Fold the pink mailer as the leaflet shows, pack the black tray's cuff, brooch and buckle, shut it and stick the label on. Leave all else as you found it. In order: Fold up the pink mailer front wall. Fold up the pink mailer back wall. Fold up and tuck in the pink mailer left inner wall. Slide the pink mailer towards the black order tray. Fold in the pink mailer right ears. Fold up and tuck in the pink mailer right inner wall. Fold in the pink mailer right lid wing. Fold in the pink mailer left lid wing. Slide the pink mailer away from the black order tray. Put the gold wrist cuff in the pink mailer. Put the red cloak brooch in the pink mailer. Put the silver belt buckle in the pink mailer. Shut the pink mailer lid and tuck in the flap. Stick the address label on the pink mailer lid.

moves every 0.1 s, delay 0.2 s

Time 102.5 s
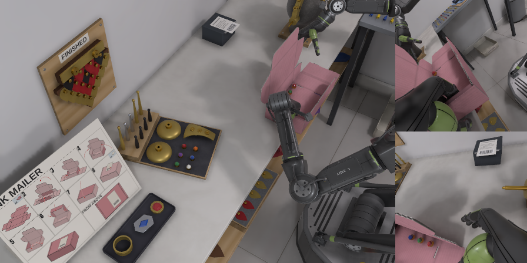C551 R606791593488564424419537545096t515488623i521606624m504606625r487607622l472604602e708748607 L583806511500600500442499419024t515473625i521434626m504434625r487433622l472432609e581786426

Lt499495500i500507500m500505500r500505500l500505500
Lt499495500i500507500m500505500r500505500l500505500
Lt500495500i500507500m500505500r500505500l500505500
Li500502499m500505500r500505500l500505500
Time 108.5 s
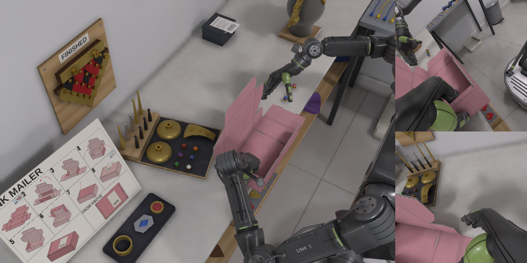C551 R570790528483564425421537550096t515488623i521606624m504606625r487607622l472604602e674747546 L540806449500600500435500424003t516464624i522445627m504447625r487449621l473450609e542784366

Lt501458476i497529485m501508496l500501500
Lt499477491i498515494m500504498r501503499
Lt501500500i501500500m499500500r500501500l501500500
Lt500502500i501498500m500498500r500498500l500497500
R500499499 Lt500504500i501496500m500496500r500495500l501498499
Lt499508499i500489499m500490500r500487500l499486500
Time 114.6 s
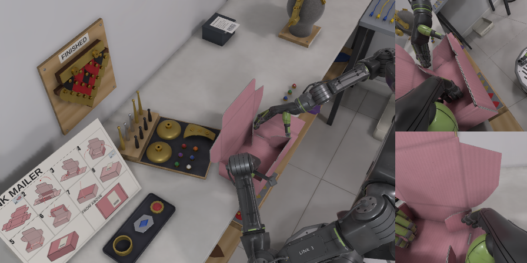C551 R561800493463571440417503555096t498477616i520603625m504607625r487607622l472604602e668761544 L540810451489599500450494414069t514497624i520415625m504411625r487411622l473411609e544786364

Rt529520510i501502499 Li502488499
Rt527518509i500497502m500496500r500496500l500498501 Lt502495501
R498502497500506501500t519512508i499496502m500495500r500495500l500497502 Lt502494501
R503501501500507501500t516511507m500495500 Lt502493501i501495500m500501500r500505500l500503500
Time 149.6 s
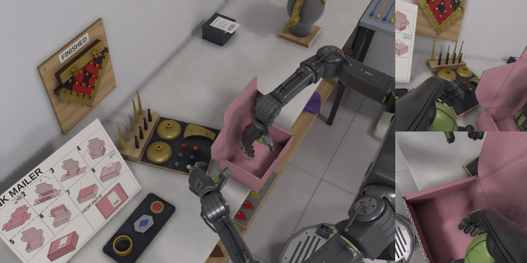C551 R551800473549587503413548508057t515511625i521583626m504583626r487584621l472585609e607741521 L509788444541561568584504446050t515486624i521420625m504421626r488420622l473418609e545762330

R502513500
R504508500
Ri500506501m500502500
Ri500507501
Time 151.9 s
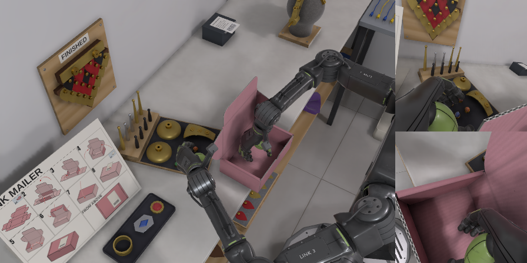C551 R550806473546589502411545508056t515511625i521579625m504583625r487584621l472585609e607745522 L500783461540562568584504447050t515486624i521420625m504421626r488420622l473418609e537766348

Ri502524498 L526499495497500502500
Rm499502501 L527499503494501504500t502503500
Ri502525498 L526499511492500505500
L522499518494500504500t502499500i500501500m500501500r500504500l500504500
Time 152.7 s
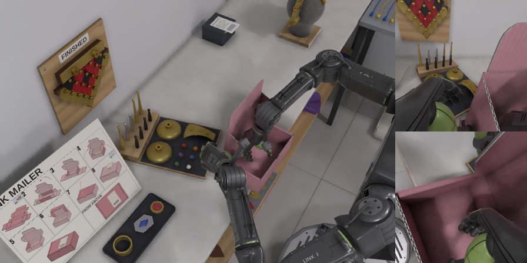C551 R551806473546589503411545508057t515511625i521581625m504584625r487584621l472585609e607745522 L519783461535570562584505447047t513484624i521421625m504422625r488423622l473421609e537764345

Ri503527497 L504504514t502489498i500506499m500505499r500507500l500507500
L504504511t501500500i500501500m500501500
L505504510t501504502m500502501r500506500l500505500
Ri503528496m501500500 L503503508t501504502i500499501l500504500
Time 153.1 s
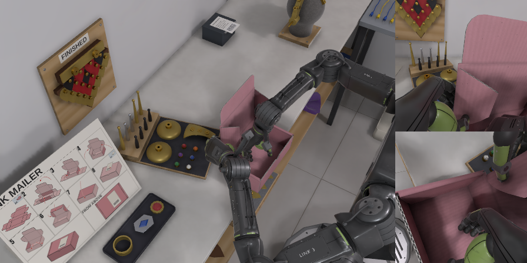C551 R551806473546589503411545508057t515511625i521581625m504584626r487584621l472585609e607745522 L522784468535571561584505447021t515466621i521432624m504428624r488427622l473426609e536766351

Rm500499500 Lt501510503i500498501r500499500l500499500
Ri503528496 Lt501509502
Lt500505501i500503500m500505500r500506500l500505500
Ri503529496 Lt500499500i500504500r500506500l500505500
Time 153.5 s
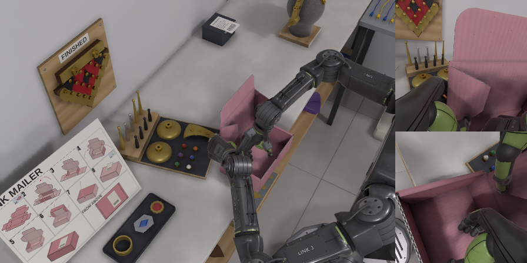C551 R551806473546589503411545508057t515511625i521581626m504584626r487584621l472585609e607744522 L524785471535571561584504447026t515472624i521431625m504430625r488433622l473431609e536767353

Ri503529495m500500499 L500500502i500504500m500505500
Ri503530495 Li500504501m500505500r500506500l500506500
Li500504500m500505500r500506500
Li500505500m500505500r500506500l500506500
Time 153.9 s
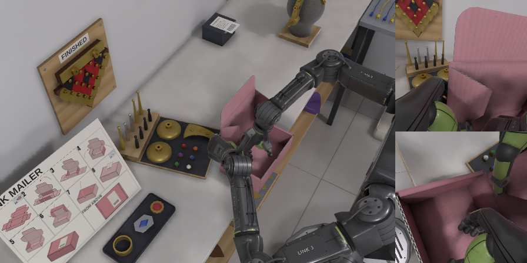C551 R551806473546589503411545508056t515511625i521581626m504583626r487584621l472585609e607745522 L524785471535571561584504447028t514478625i521434625m504435625r488437622l473434609e536768353

Ri503530495 Li500506500m500505500r500506499l500506500
Li500505500m500505500r500501499l500506500
Li500506500m500505500l500506500
Li500506500m500506500l500505500
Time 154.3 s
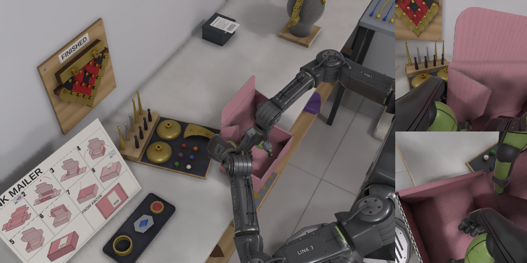C551 R551806473546589503411545508057t515511625i521582625m504583625r487584621l472585609e607745522 L523785471535571561584504447022t514477625i521439626m504441625r487442622l472440609e536768353

Li500506500m500500499
Lt501488498i500503499m500502499
Lt502479495i500505497m500503498r500501500
Lt503474492i499509495m500506497
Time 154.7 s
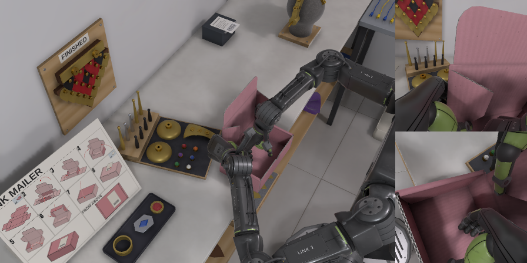C551 R551806473546589502411545508057t515511625i521582625m504583625r487584621l472585609e607745522 L523785471535571562584505447019t514478625i521445626m504445626r488443621l472447610e536768353

Lt502481494i499510495m500506497r500502499
Lt501488497i499512496m501508497l500502500
Ri502529496 Lt501492498i500510496m501507497r500501500
Lt500494499i500508497m501506498r500499500
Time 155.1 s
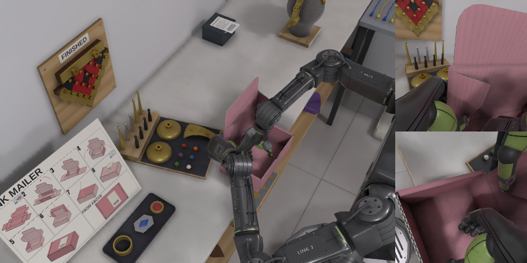C551 R551806473546589502411545508057t515511625i521582625m504583625r487584621l472585609e607745522 L524785471535571561584504447003t515465622i521446625m504446624r488444621l472447610e536768354

hold
Li499506498r500500501
Lt500490498i499508498m500506498r500500501l500502500
L499500500
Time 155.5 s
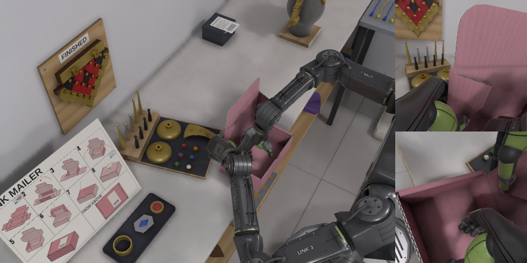C551 R551806473546589502411545508057t515511625i521582625m504583625r487584621l472585609e607745522 L523785471535571561584504447004t515467623i521448624m505448625r488444621l472449610e536768354

L498501499m500507497r500502499
hold
Ri502528496
Lt500487496i499509496
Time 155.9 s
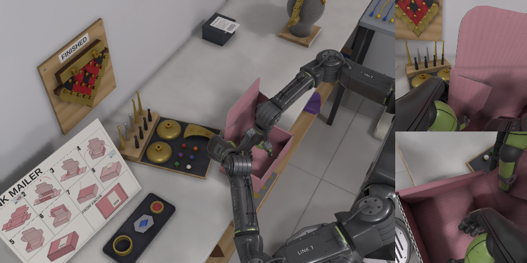C551 R551806473546589502411545508057t515511625i521582625m504583625r487584621l472585609e607745522 L523785471535570562584505447003t515467624i521449625m504448625r488444621l472451610e536768353

Lt501485495i499510496m500507497
Lt500492498i499505498m500504498
Lt500501500i500499500m501500500
Lt500503500i500498500m500498500r500498500l500498500
Lt500504500i500496500m500496500r500495500l499496500
Ri503527497 Lt500510500i500486500m500487500r500490500l500487500
Lt500511500i500484500m500485500r500489501l499482501
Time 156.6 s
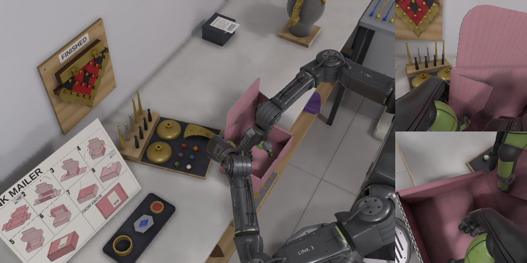C551 R551806473546589502411545508057t515511625i521582625m504583625r487584621l472585609e607745522 L523785471535571561584504447008t515470624i521447625m504447626r488445621l472451610e536768353

Lt500510500i500488500m500489500r500491501l500486500
Li500495500l501491499
Lt501502499l501495499
Lt501500499r500499500
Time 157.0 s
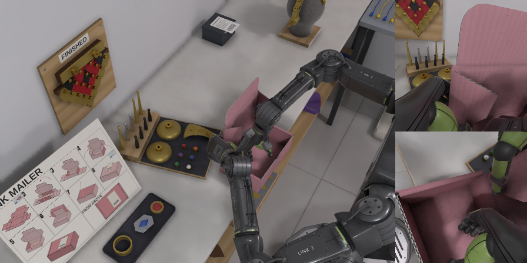C551 R551806473546589502411545508056t515511625i521581625m504583625r487584621l472585609e607745522 L523785470535571561585504447035t514482624i521432625m504432626r487433621l471434610e536768353

L498498497t501501499i500498500m500497500r500497500l500495500
L496494489r500497500
R502503500t500512500i500495501m500488500r500488500l500488500 L492493481t501504500i500494500m500494500r500494500l500494500
R502493500i500490501 L487495476r500495500
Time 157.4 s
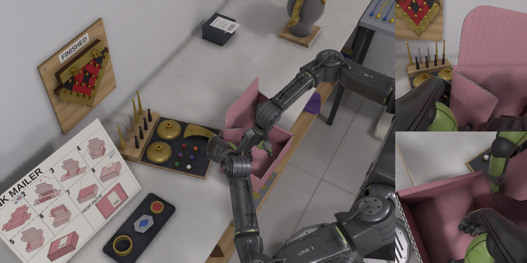C551 R551806473546589502411545508056t515511625i521581625m504583625r487584621l472585609e607745522 L522785469535571561584504447038t515484624i521431625m504431626r487431621l472428609e536767352

R499490501502503505500t500511500i500489500m500488500r500488500l500488500 L484498474t501502501
R496492501504507518500t500504500i500488499m500495500 L484498473t500497501i500499500e506487477
R497498502505510526500t500503500m500496500r500496500l500496500 L492499471t500499501i500494500m500494500r500494500l500494500e508486474
R497501502506511529500t500504500 L503501467499500499500
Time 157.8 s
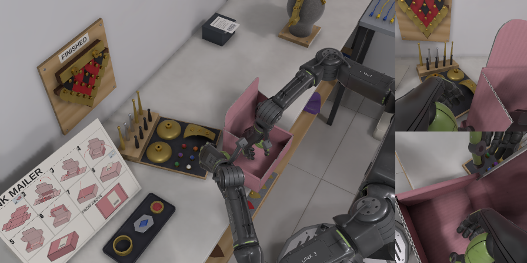C551 R550804473541591503409540512035t515522625i521573626m504571625r487571621l472573609e607743522 L516784459535571562585504447047t516487624i521426625m504426626r487425622l472424609e538764344

R495503502506511530500t500505499i500498500 L511505465498500498500
R494503501506511530500t500501499i499500500 L512505465498499498500
R494504501506511530500t500501500 L513511473498499498500
R493505501506511530500i499500500e497524493 L515522488498499497500
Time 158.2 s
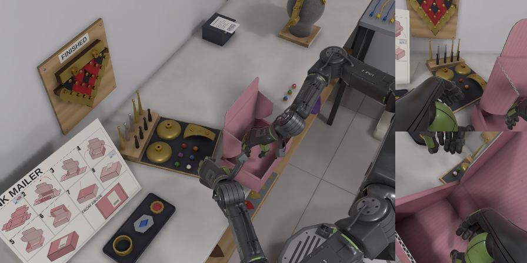C551 R546805474499600508404496529026t515527624i521567625m504568625r487568621l473570609e613745527 L517785444536571561585502447051t515486625i521420625m504420626r487420622l472418609e543758331

R495503501505508523500i500499500 L516533503498499496500
L517539512498499496500
R497499503501501503500i501500500 L517534516498499497500
R492499506500500501500 L516521519
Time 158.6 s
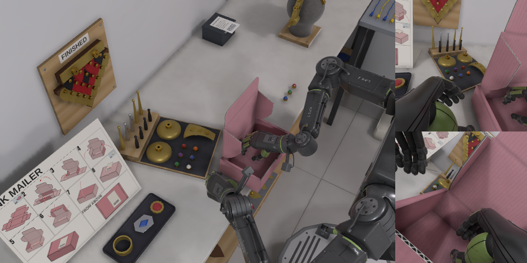C551 R542807474464592518417460539026t515527625i520567625m504568625r487568621l473570609e612755525 L523796440539571559586496449051t515486625i521420625m504420626r487420622l472418609e547757325

R493500512 L513509520
R498499519 L508502522
R502498523500499500500 L505499523
R503499524e516493514 L504498524500499501500
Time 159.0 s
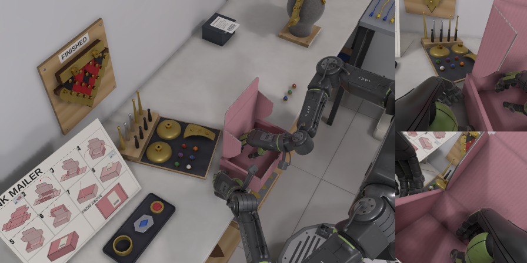C551 R539807478464591518417459539026t515527625i521567625m504568625r487568621l473570609e613755525 L529804449540570559586494449051t515486625i521420625m504420626r487420622l472418609e545765331

R503499524e516491514 L504498524500498501500
R503499523500499500500 L504499523
R504499523 L504499523500499500500
R504499523500499500500 L505500523
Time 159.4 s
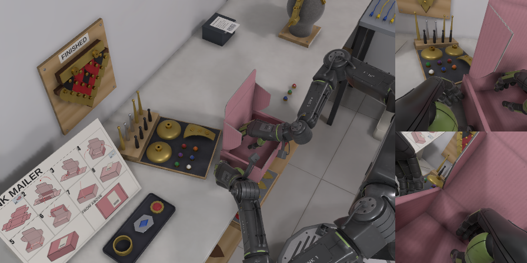C551 R540807489463591517417460538026t515527625i521567625m504568625r487568621l473570609e620752531 L530804459539571559587494451051t515486625i521420625m504420626r487420622l472418609e543771341

R503499524 L505499523500499500500
R503499524500499501500e517494510 L504499523
R503499523e516493509 L504499523500499500500
R503499524500499500500 L505499523500499500500
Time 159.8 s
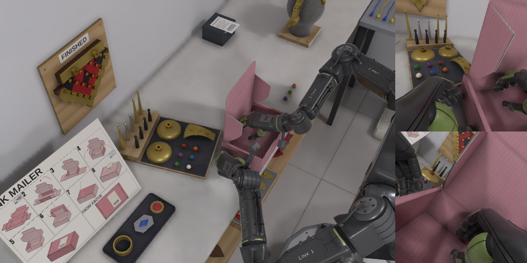C551 R541807499463591517416460537026t515527625i521567625m504568625r487568621l473570609e628751537 L532804469538571560587494451051t515486625i521420625m504420626r487420622l472418609e541776351

R503499519 L503499518
hold
L501499501
hold
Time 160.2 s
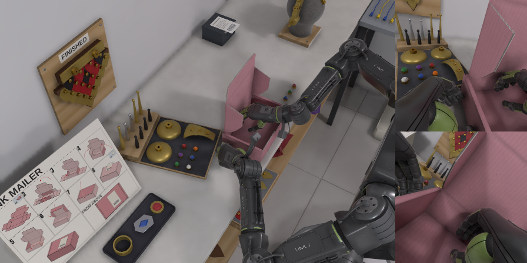C551 R542807508463591516416459536026t515527625i521567625m504568625r487568621l473570609e634748540 L533804478538571560588494452051t515486625i521420625m504420626r487420622l472418609e540779360

hold
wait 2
L501498499
R501499499
hold
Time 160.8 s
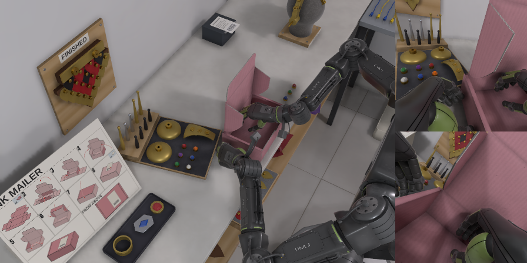C551 R542807508463591516416459536026t515527625i521567625m504568625r487568621l473570609e635748540 L533804478538571560588494452051t515486625i521420625m504420626r487420622l472418609e540779361

hold
L501499500
R502497499t500494500i500505500m500505500r500505500l500505500 L501497498t500505500i500495500m500495500r500495500l500495500
R507491496 L497488488t500506500i500494500m500494500r500494500l501496500
R511484494i500505500m500505500l500505500 L492478477i500495500
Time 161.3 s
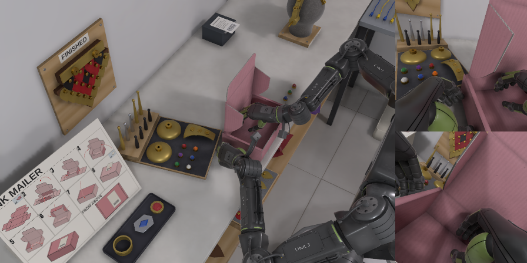C551 R542807507463591516416459536026t515527625i521568625m504568625r487568621l473570609e635748540 L533804477538571560588494452051t515486625i521420625m504420626r487420622l472418609e540779360

R513480493t500488500i500512500m500512500r500512500l500512500 L488475472l500498500e495478474
R513480493 L484477470499500500500t500505500i500495500m500495500r500495500l500497500e496476473
R513480496 L474482466495499502500t500506500i500495500m500494500r500494500l500496499e498476473
R512479499 L464486462492499505500l500496499e499474476
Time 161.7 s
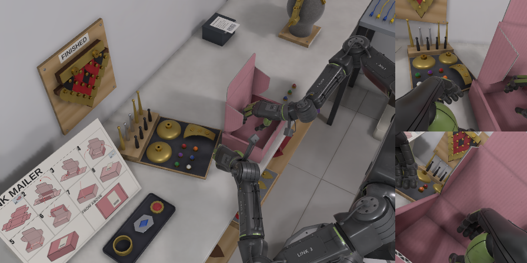C551 R546800505463591516416459536046t515517625i521577625m504578625r487578622l472580610e637746541 L529796468537571560588494452063t515492625i521414626m504414626r487414622l473412609e539774353

R512479500 L457489460490499506500i500498500l500497499
R512479500e509486504 L453491458488499506500
R512479500e509486503 L452493457488499506500e500488493
R512479501t500494500i500506500m500505500r501505500l500505500e512488503 L452493457489499506500e501485490
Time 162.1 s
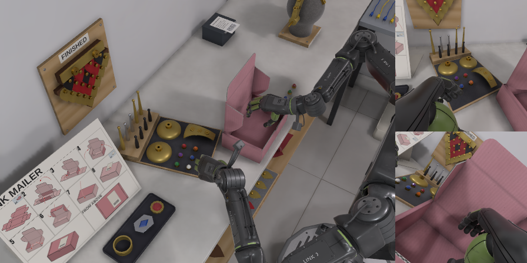C551 R551791504463591516416459536057t515511625i521583625m504583625r487583621l473585609e641741543 L512791451531580551589494455074t515498625i521409626m504409626r487408622l473408608e538763342

R515481504498499499500t500492500i500508500m500508500r501508500e519489504 L452493457489499506500e500482491
R519484509496499499500e529491506 L451492457488498507500
R527488518492498497500r500504500l500503499e547492507 L452493458488498507500
R532493525489496496500 L453493459488499506500
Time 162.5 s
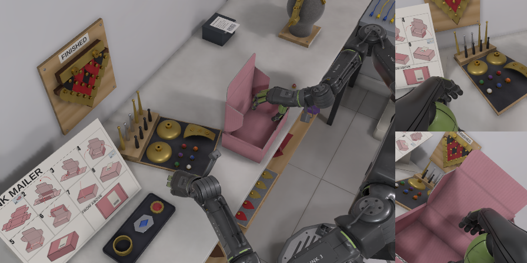C551 R558782506464592514415461537071t515504625i521590625m504590625r488590622l473590609e650735546 L487789429521592534591495458074t515498625i521409626m504409626r487408622l473407608e538754337

R535494528487496496500 L453493458488499506500
R534496528487496495500t500494500i500506500m500506500r500506500l500506497 L453494459489499507500
R529496528488496495500t500485498i500514499m500515500r500515500l500511495 L452493458489498507500
R522498527489496496500 L452494458488498507500
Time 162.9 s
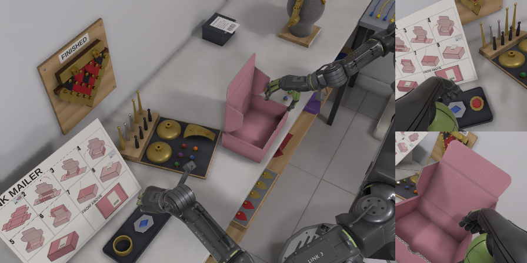C551 R571781515469595497412472537073t515503625i521591625m504591625r488591622l472593608e671734547 L468787412513597520592496460074t515498625i521409626m504409626r487408622l473407608e537751339

R515500527489496496500t500491499r500508500l499509496 L452495459488499507500
R509501527489497496500i500503500r500502500 L456495462489499506500
R507502527490497496500 L473496477493499504500
R507502527490496496500 L491498492
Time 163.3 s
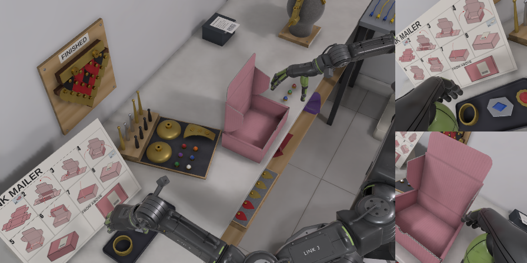C551 R580780528477595477408486536096t515488623i521605624m504605625r488606622l472603603e689735543 L443784391503600502593498463074t515498625i521409626m504409626r487408622l473407608e532747349

R507502527490496496500
R507502527490497496500
R506502526490497496500
R506502526490496496500
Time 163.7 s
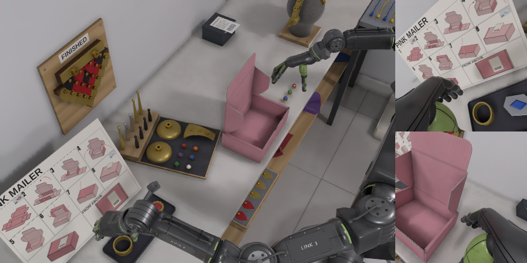C551 R582781539483592464406495533096t515488623i521604625m504606625r488606622l472604602e690736543 L441784389501600500593499463074t515498625i521409626m504409626r487408622l473407608e531747351

R506502527490496496500
R506502525490497497500e485498503
R504500515
hold
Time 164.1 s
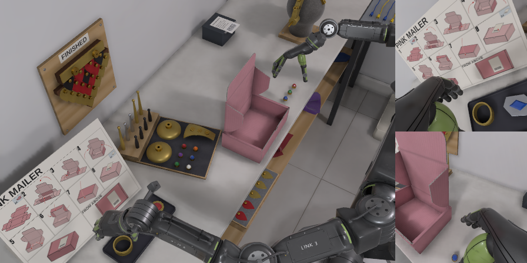C551 R584782550491586449404506527096t515488623i521604625m504606625r488606622l472604602e685736544 L441784389501600499593499463074t515498625i521409626m504409626r487408622l473407608e531747351

R501498499500500500500
hold
L501499500
hold
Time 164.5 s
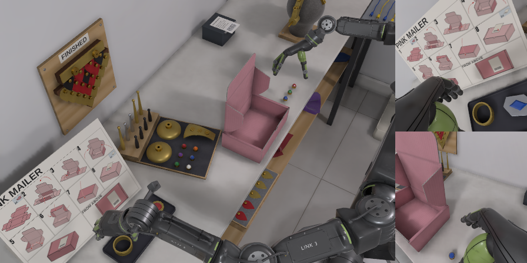C551 R585782552492584446404508526096t515488623i521604625m504606625r488606622l472604602e683736545 L441784389501600499593499463074t515498625i521409626m504409626r487408622l473407608e531747351

Lt500501500i500498500m500499500r500501500
Lt500506500i501493500m501495500r500517497l501507502
Lt500511499i502489500m501490500r501543479l503532499
Lt500512499i502490500m502487500r502547459l507553479
Lt500509498i502492498m502490499r503533449l506546455
Ll503521454
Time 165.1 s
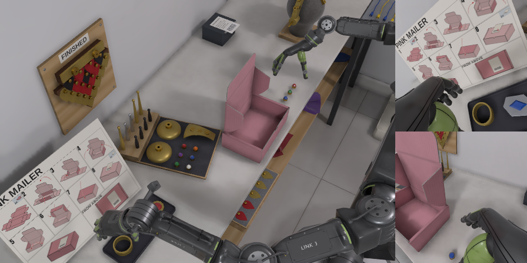C551 R585782552492584446404508526096t515488623i521604625m504606625r488606622l472604602e683736545 L441784389501600499593499463085t515503625i522402626m505404626r487427617l474418610e531747351

Lr501502484l499502471
Lm500499500r500500496l500499492
Li500496499l501500498
Ll501500499
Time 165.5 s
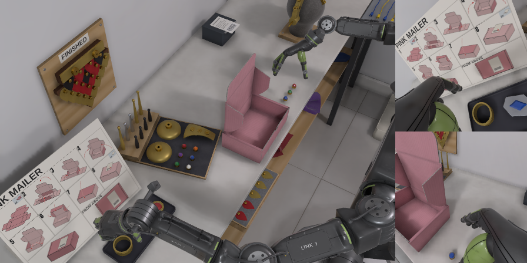C551 R585782552492584446404508526096t515488623i521604625m504606625r488606622l472604602e683736545 L441784389501600499593499463096t515512623i523398625m507394625r490460567l478462563e531747351

hold
hold
Ll500499499
hold
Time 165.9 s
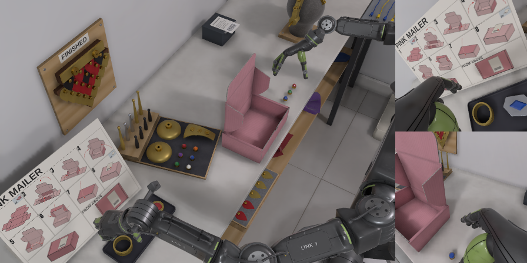C551 R585782552492584446404508526096t515488623i521604625m504606625r488606622l472604602e683736545 L441784389501600499593499463096t515512623i524394624m507393625r490460566l479461560e531747351

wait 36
L500505501t500496501i500504501m500503500
L499511502500500501500t500489502i500515501m500512500
L499514502m500512500
L499513502t500492501i500506500m500512500
L499514502t500495500i500502500m500505500
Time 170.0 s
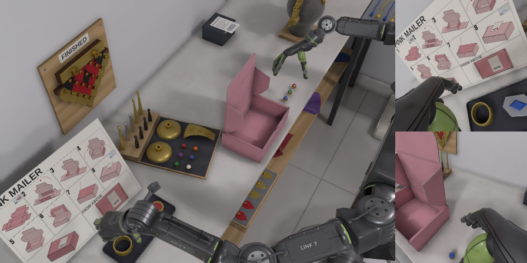C551 R585782552492584446404508526096t515488623i521604625m504606625r488606622l472604602e683736545 L440786390501600499593499463095t515509624i523400626m506397625r490460566l479461560e531748351

L499513502t500496500m500503500
L499513502t500499500
L499513502t500492501i500505500m500505500r500500498l500500499e500503504
L499514503500500501500t500496500i500501500m500502500r500500499l500501500e500503503
